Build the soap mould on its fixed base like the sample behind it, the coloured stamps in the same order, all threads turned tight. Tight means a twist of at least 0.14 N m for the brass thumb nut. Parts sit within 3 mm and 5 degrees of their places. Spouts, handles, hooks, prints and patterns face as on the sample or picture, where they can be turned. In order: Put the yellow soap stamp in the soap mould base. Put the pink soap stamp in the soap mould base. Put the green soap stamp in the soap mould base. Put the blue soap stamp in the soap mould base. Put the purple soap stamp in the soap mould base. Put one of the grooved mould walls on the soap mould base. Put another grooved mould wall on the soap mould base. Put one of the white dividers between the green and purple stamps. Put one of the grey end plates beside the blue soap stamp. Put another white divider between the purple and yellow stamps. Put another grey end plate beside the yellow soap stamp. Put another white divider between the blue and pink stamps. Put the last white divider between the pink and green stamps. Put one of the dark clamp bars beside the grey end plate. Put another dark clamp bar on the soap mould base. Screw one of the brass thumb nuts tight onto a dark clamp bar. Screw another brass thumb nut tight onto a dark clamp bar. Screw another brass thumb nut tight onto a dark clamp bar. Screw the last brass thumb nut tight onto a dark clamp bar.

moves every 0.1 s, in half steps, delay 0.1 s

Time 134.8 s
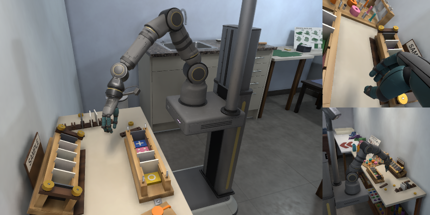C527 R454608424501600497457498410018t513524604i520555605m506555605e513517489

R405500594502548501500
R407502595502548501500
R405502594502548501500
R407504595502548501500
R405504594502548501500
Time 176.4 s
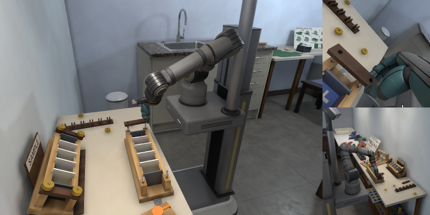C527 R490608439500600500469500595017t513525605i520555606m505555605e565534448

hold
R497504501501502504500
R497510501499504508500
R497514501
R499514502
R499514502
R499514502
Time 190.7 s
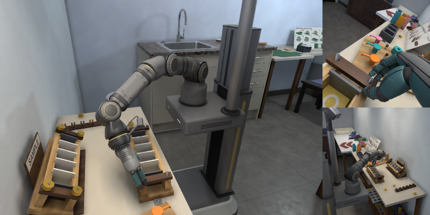C527 R491617363529595508530499405021t513521605i520555606m505555605e508553447

Rt500494500i500507500m500506500
Rt500496500
Ri500504499
Rt499500500
R499488502t499496500i500503500m500504500
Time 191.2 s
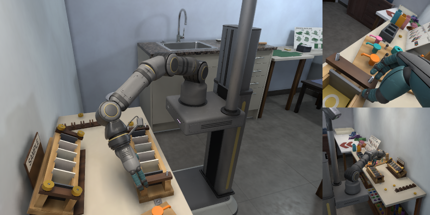C527 R491617363529595508530499405032t513517605i520562606m505561605e508553447

R499468502i500504500m500504500
R497444509498498499500
R489422524497496501500
R476422551495490502500
R460442583494482506500
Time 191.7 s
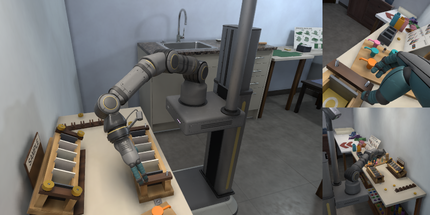C527 R490608365529595507532498405039t512514605i520566605m505565605e508546450

R447468609491476507500
R440488621490472509500
R439498625490472509500e481462555
R439504625492472510500
R439508625492472510500
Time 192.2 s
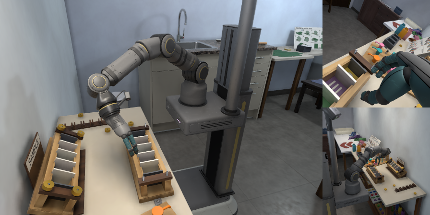C527 R478603387522597505548494412039t512513605i520566605m505565605e504536462

R439512625492472510500
R437516624493472508500
R440518623495472509500
R440522623495472509500
R440524623494472511500
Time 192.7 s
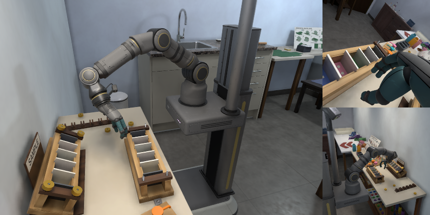C527 R465606413514599503565493424039t512513605i520566605m505565605e499534472

R440528623494472511500
R440532621496472511500
R441536619497472509500
R442542617497474509500
R446552612497474509500e470536525
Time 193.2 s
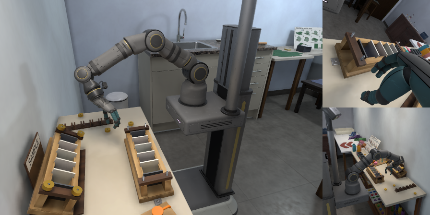C527 R452612438506600501579496439039t512513605i520566605m505565605e493538480

R448560605499476510500
R457562585499480508500
R471558558500488506500
R485546531
hold
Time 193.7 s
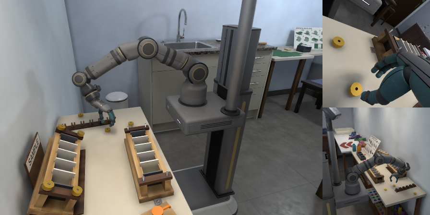C527 R443624456501600500587499451039t512513605i520566605m505565605e487546484

R498510506500498500500
hold
hold
hold
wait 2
R501514498499500502500t500506500i500495500m500495500
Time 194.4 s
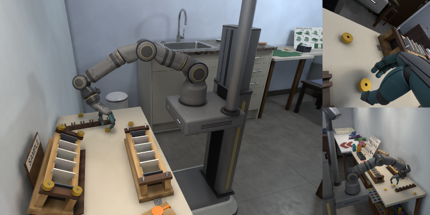C527 R443627457500600500587500451039t512513605i520566605m505565605e487547484

R501526498
R503534499t500506500i500495500m500495500
R500530500t500505500i500495500m500495500
Rt500505500i500495500m500495500
R499508502t500505500i500495500m500495500
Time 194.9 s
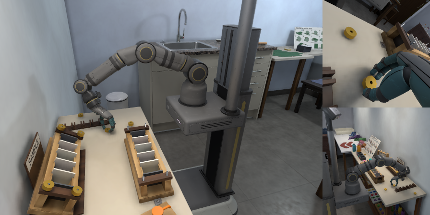C527 R443632457500600500587500451025t513521605i520558605m505558605e486550484

Rt500505500i500495500m500495500
Rt500501500i500499500m500499500
R500500500t501510497i499496499m500496498
Rt502520493i498492497m500493496
Rt503525490i498489496m499490495
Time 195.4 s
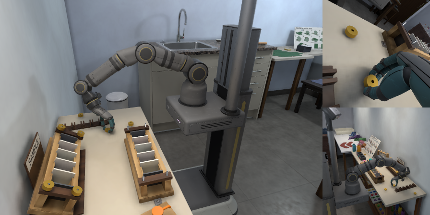C527 R443633457500600500587500451020t513524604i520556605m505556605e486550484

Rt502523491i498488496
Ri499487496m499489496
Ri499486496
Rt503521492
Rt504521492
